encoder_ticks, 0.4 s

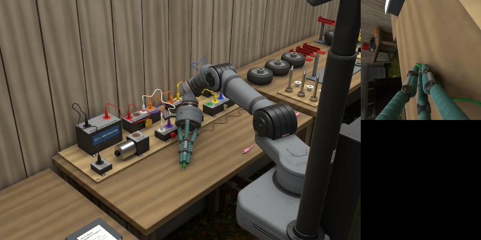R joints 24 -8 76 56 -12 120 14, 516 -1 18, -52 65 -56, 85 33 -41, 9. Torso joints 722. Base. Camera -398 932 937, 61 -61 -50, -70 -71 1
2316,1957,2918,2680,1913,3418,2211,9,722,0,0,2048

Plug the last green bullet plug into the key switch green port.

2318,1951,2868,2729,1921,3398,2220,0,722,0,0,2048
